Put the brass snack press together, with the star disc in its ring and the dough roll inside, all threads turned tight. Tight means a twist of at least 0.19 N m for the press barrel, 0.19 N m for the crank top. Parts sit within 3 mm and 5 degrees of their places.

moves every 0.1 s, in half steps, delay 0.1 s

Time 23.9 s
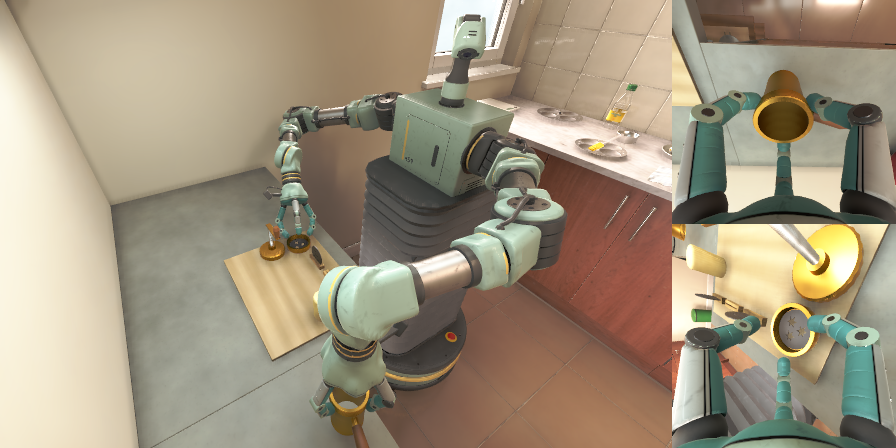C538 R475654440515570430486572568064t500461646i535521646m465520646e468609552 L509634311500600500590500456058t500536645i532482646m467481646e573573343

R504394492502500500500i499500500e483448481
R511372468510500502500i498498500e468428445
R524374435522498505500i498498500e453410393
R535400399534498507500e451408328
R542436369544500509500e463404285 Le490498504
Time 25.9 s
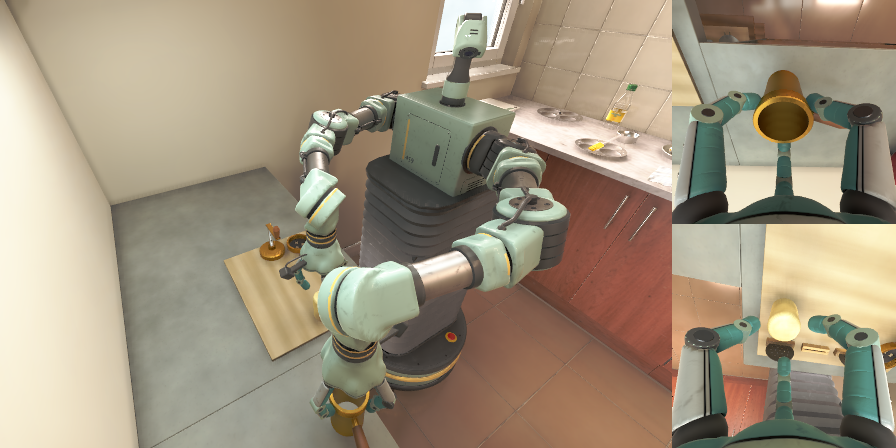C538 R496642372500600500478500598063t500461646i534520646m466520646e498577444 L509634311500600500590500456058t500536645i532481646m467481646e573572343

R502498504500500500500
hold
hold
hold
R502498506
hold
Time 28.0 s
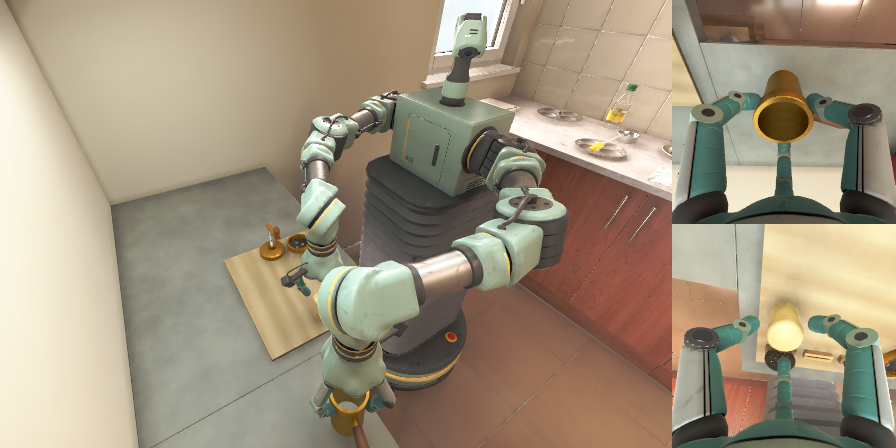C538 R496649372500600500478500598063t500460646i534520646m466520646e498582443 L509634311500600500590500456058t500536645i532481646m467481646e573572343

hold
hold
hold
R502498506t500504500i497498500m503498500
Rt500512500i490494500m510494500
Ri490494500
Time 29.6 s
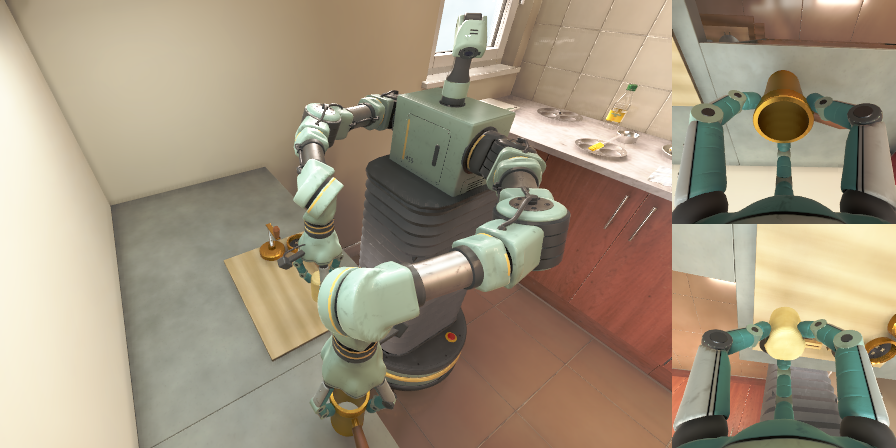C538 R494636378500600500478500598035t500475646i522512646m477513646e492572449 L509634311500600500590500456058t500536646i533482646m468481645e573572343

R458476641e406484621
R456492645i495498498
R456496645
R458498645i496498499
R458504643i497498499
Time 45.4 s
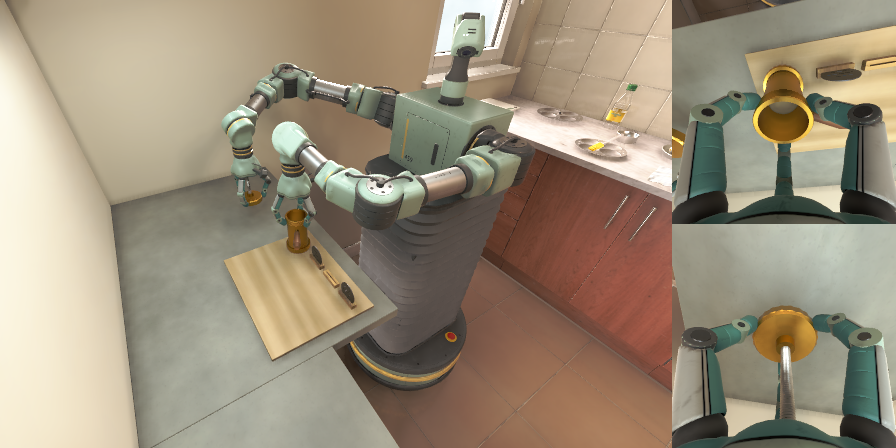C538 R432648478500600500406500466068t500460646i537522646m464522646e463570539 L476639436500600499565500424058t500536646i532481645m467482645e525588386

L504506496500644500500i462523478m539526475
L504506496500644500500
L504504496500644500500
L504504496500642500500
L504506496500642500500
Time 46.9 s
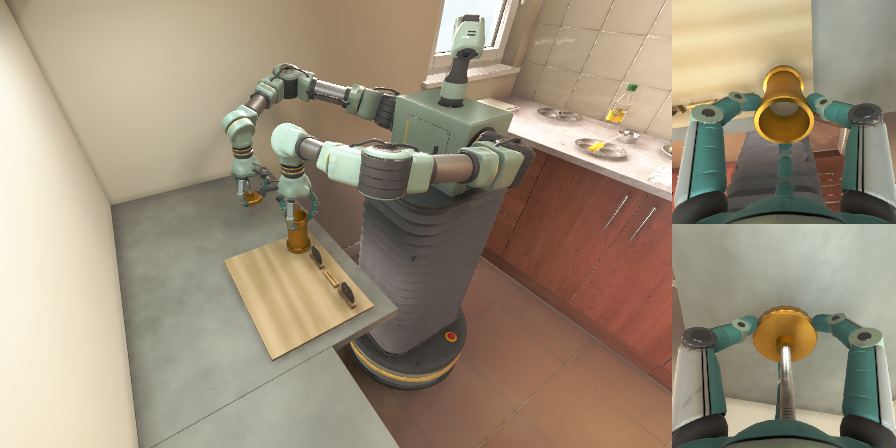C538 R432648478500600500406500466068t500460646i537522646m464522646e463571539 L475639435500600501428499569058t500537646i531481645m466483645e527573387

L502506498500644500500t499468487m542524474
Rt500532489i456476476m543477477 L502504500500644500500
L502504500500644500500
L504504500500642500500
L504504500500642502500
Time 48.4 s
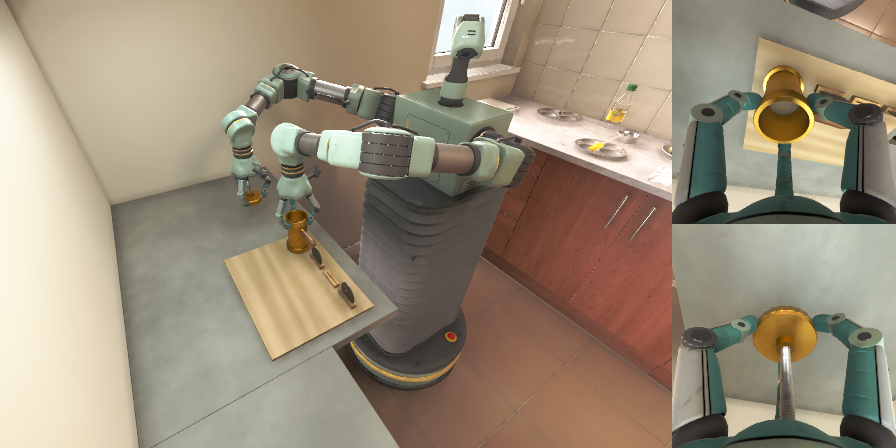C538 R432648478500600500406500466068t500460646i537522646m464522646e463571539 L476639436501600499598499480058t500537646i532482645m467482645e527565390

L504506500t499474491i471519486m533520483
L504504500t500491498i489507497m512507497
Lt500501500i500500501m499500500
L504502500t500502500i501499500m498499500
L504500500500496500500t500503500i502499500m498499500
L504494498500478502500t500503500i503498500m498499500
L504486498500452502500t500508500i507495500m493496500
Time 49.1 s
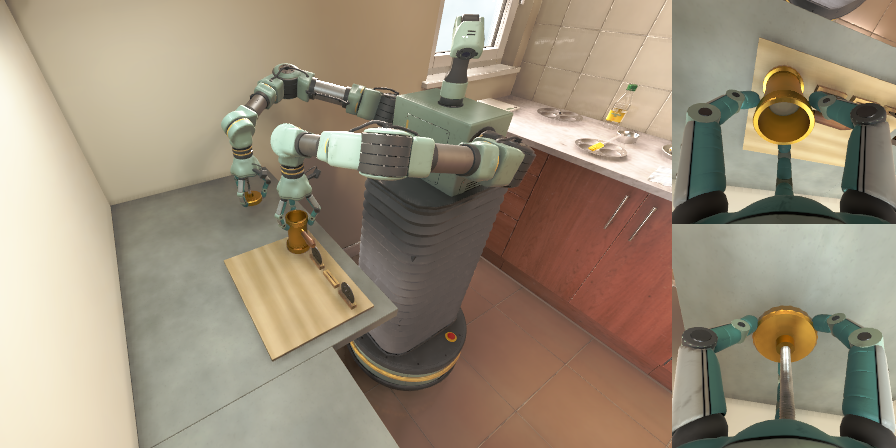C538 R432648478500600500406500466068t500460646i537522646m464522646e463571539 L476640436501600499598499481065t500541646i535481646m464480646e527565390

L504482496502416502500i506496501m494496501
L504482496502384502500t500505501m496497501
L504488496500364500500
L504494498500358500500
L502496500500356500500e496520498
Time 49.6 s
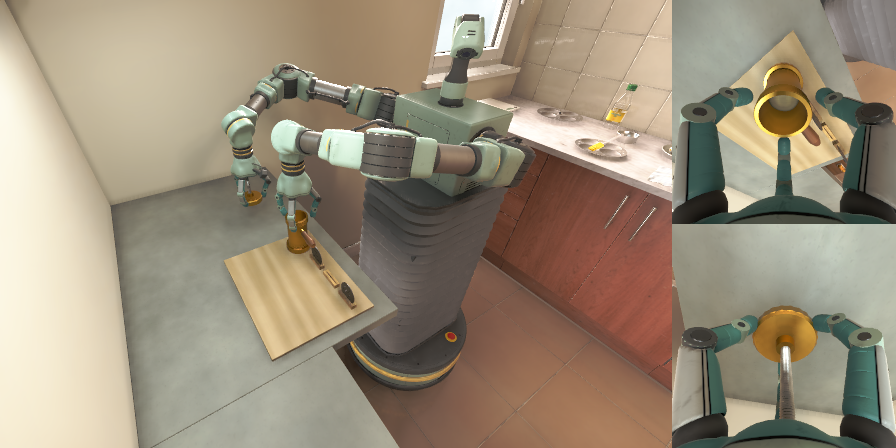C538 R432648478500600500406500466068t500460646i537522646m464522646e463570539 L476637435500600500586500551079t500548647i541476647m459476646e528565388

L502498500500356500500
L504498500500354500500
L504498500500354500500
L504496500500356502500
L504496500500356500500
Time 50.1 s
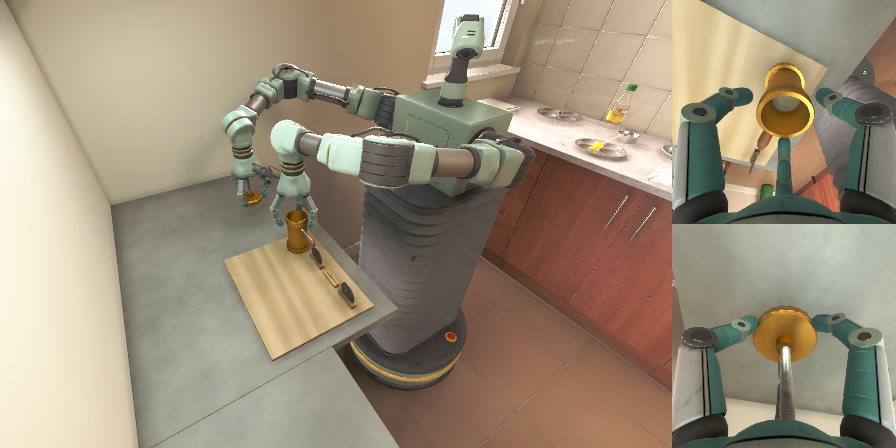C538 R432648478500600500406500466068t500460646i537522646m464522646e463571539 L476637435500600500485500599079t500548647i541476647m459476646e527568387

L504498498500356500500
L504498498500354500500e496528496
L504498500500354500500
Rm544478477 L504498500500356500500
L504498500500356500500
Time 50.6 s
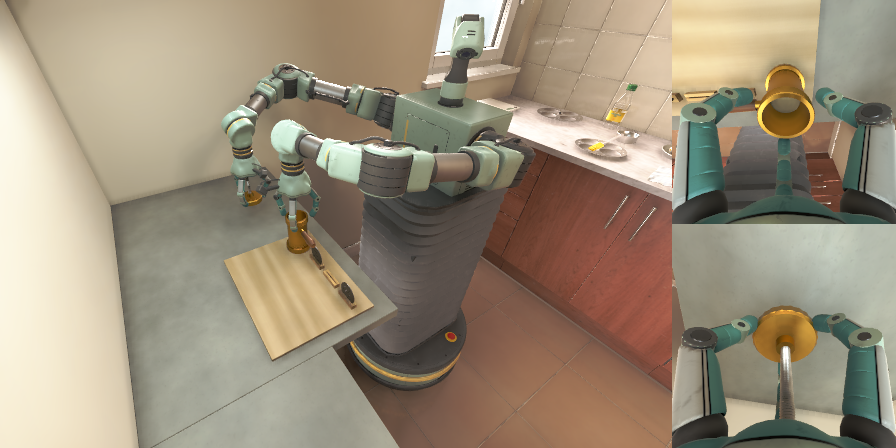C538 R432648478500600500406500466068t500460646i537522646m464522646e463570539 L476637435500600500406500534079t500548647i541476647m459476646e527573386

L502496500500356500500
L504498500500354500500
L504498498500354500500
L504498498500356500500
L504498498500356500500
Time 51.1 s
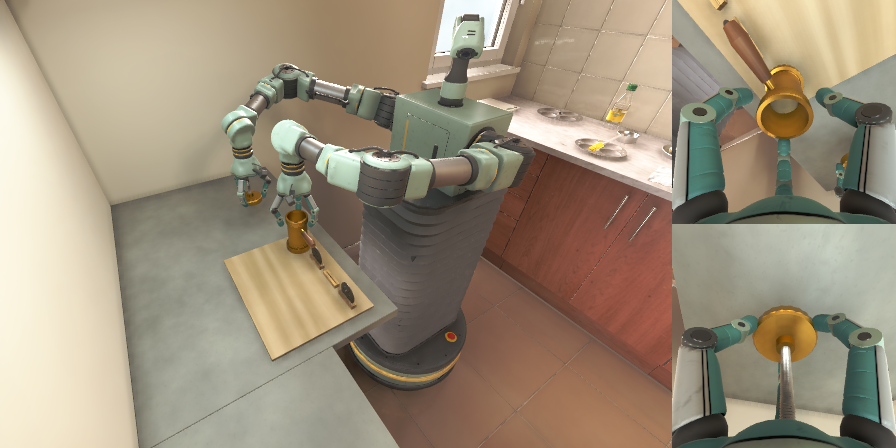C538 R432648478500600500406500466068t500460646i537522646m464522646e463571539 L476637435500600500419500441079t500548647i541476647m459476646e526576386

L502496500500356500500e496534502
L502496500500354500500
L504498500500354500500
L504498500500356500500
L504498500500356500500
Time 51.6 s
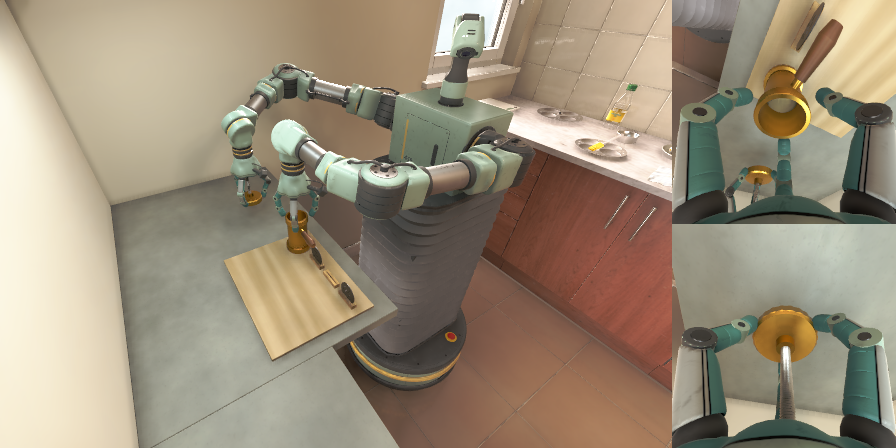C538 R432648478500600500406500466068t500460646i537522646m464522646e463570539 L476637435500600500524500403079t500548647i541476647m459476646e526584385

L504498500500356500500
L502498500500356500500
L504498500500358500500e494544514
L502496500500376500500e495566518
L504498500500398500500
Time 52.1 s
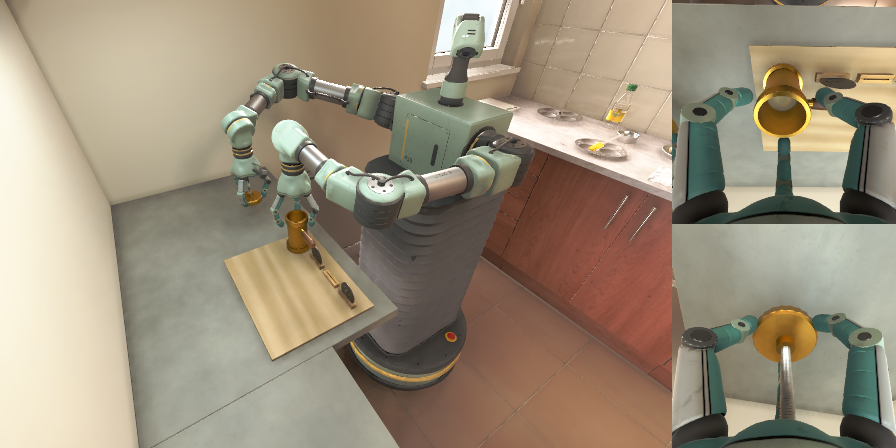C538 R432648478500600500406500466068t500460646i537522646m464522646e463570539 L476637435500600500593500463079t500548647i541476647m459476646e525589386

L504500500500436500500
hold
hold
hold
hold
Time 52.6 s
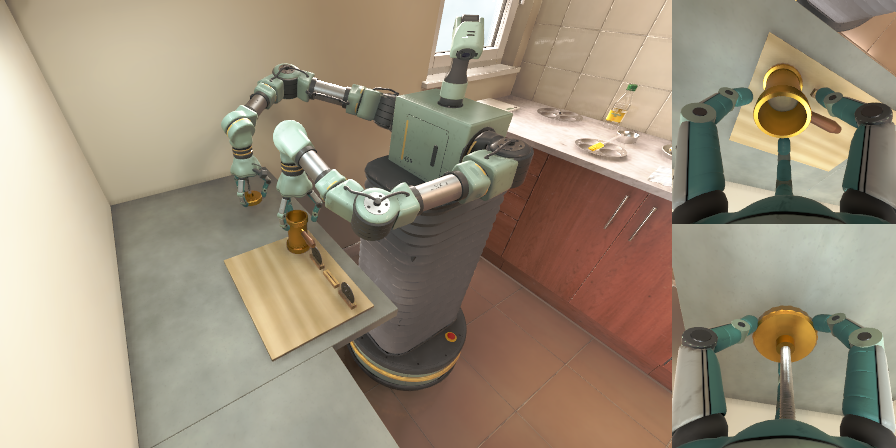C538 R432648478500600500406500466068t500460646i537522646m464522646e463571539 L476637435500600500600500500079t500548647i541476647m459476646e525600389

Lt500492500i493504500m507504500
L502498498t500488500i489506500m510506500
Lt500488500i490506500m510506500
L504500498t500492498i490506498m510506498
L504506498t500482494i475514490m523513491
L504512498500504500500t500470487i460523478m536521480
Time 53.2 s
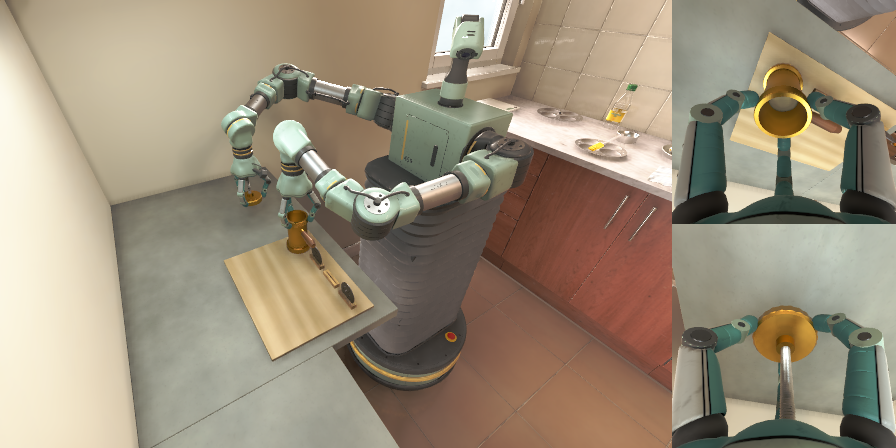C538 R432648478500600500406500466068t500460646i537522646m464522646e463571539 L476638435500600500600500499060t500538647i535480647m467481646e525600389

L504512498500528500500t500468486i458524475m539522477
L504510498500558500500t500469486e500484494
L502508496500594500500e502466486
L502508496500620500500e500462488
L504508496500638500500
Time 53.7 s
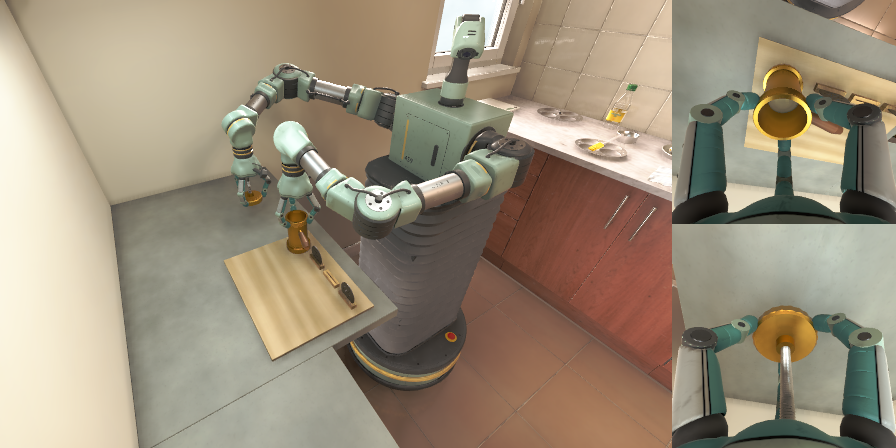C538 R432648478500600500406500466068t500460646i537522646m464522646e463571539 L476638435500600500593500463058t500536645i533480646m468482645e525596387

L504508496500644500500
L504508496500646498500
L504508498500644498500
L504508498500644500500
L504508496500644500500i460525476m540521477
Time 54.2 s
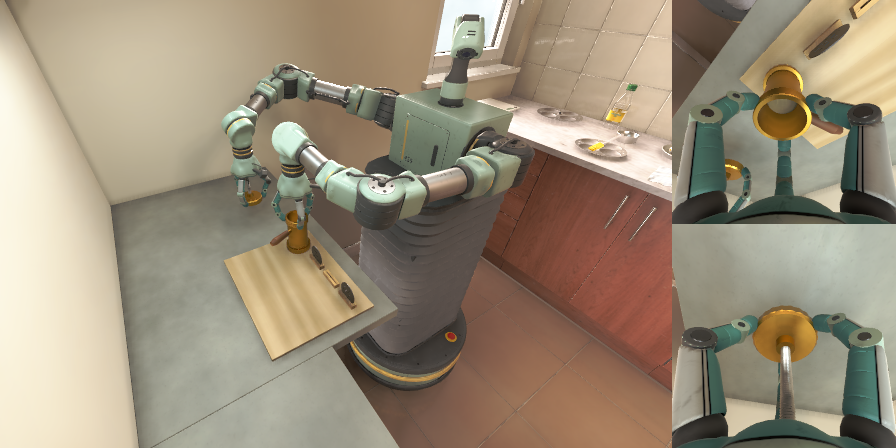C538 R432648478500600500406500466068t500460646i537522646m464522646e463571539 L476638435500600500525500403058t500535645i533480646m468482645e526589386

L506508496498646500500
L506508496498646500500e498478504
L506508496498646500500e500482502
L504508496500644500500m541520477
L504508496500644500500
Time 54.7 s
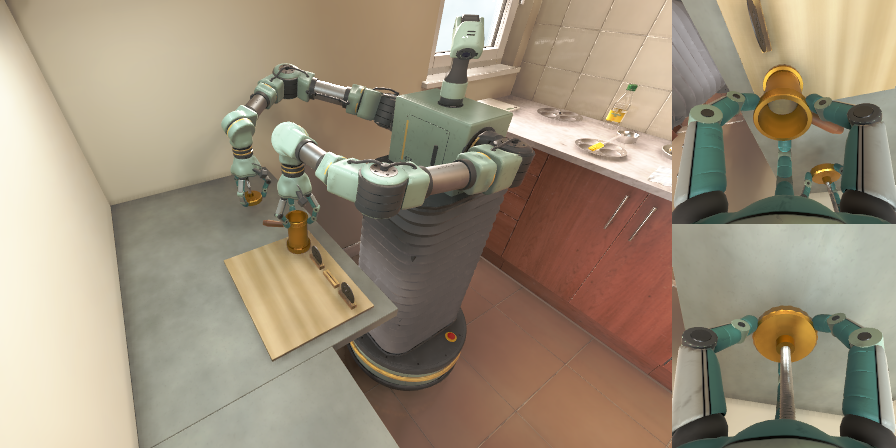C538 R432648478500600500406500466068t500460646i537522646m464522646e463571539 L475639435500600500420500440058t500535645i532480645m467482645e526581385

L504508496498644500500i461526477m542519477
L504508494498646500500
L504508494498646500500
L504508494500644500500
L502508496500644500500
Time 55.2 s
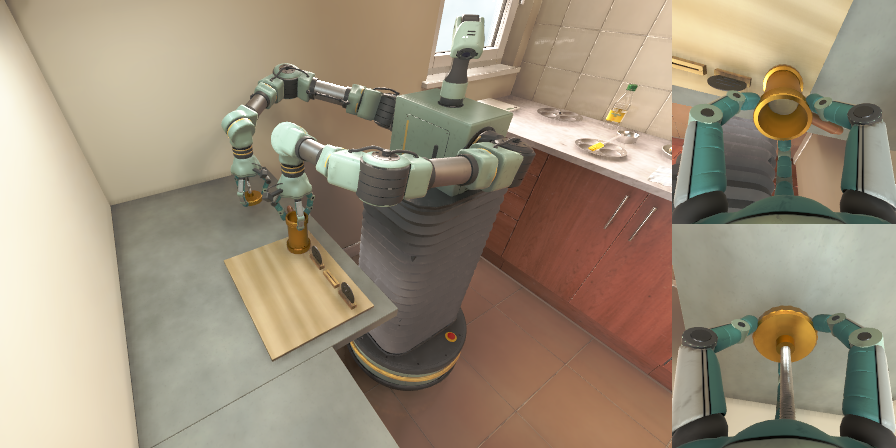C538 R432648478500600500406500466068t500460646i537522646m464522646e463571539 L476639435500600500409500541058t500536645i533481645m468482645e526575386

L502508496500644500500e498494506
L502508496500646502500
L502508496500646502500
L502508496500646502500
Rt500531490i456476475m543477476 L500508498500644500500
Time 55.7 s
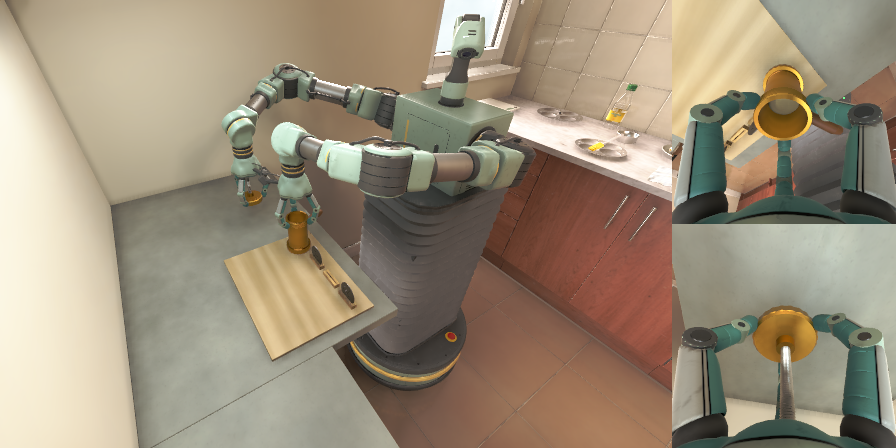C538 R432648478500600500406500466068t500460646i537522646m464522646e463571539 L476639435500600500481500598058t500536645i533481645m468482645e527572387

L500508498500644500500
L500508498500646500500
L502508498500646502500
L502508500500646500500
L502508500500642500500m541518478
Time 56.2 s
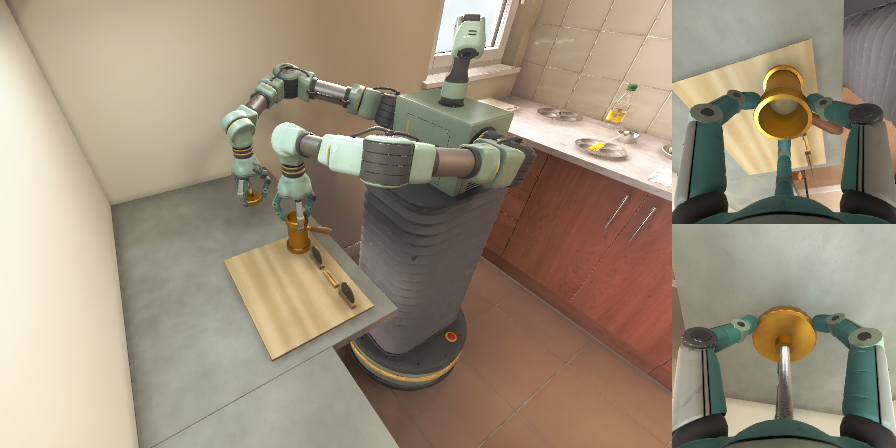C538 R432648478500600500406500466068t500459646i537522646m464521646e463571539 L476639435500600500576500565058t500536645i533481645m468482645e527568388

L502508500500626500500
L502508500502602500500
L502508500502566500500
hold
hold
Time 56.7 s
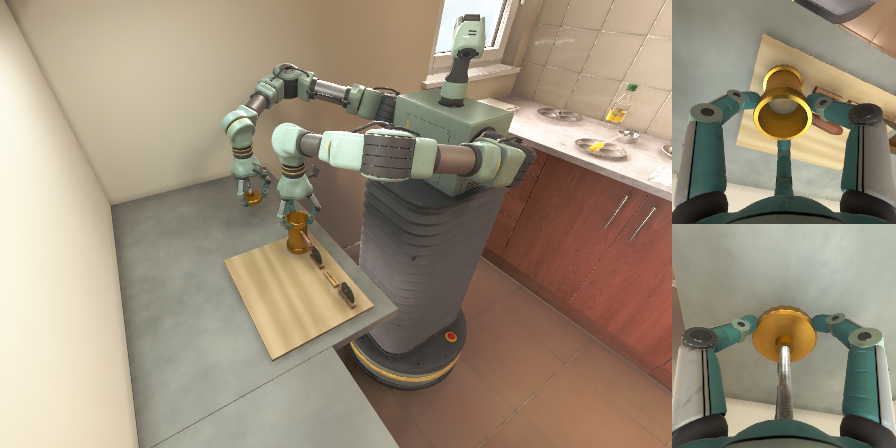C538 R432648478500600500406500466068t500459646i537522646m464521646e463571539 L476639435500600500599500483058t500536645i534481645m468482645e527565389

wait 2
L502504502t500484495i477513492m523510492
L502502502t500499500i499500500m501500500
L502500502t500501500i501500500m499499500
L504498502500498500500t500502500i502499500m498499500
L504496500500478500500t500503500i502499500m498498500e498508500
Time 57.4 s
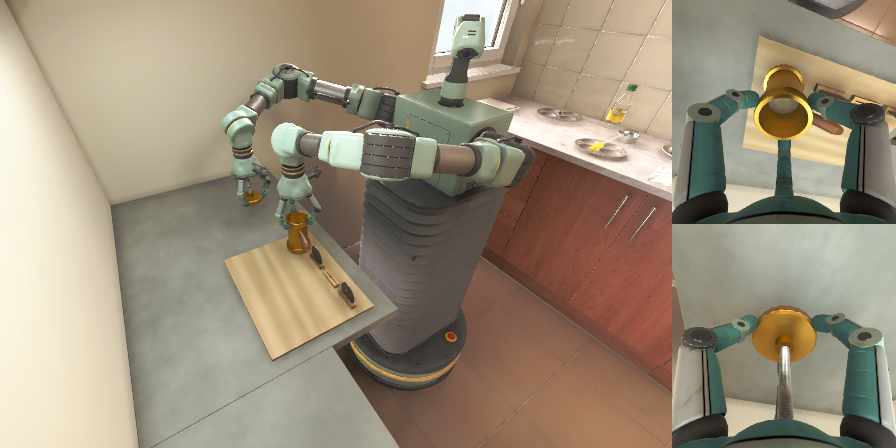C538 R432648478500600500406500466068t500459646i537522646m464521646e463571539 L476639435500600500598500481063t500539645i536481646m466481645e527565389

L504494498500452500500t500507500i506496500m493496500
L504492498500414500500t500509501m493495501
L504490496500384500500t500506501i504497501m495497501
L504492498500366500500
L504496498500358500500e496520496
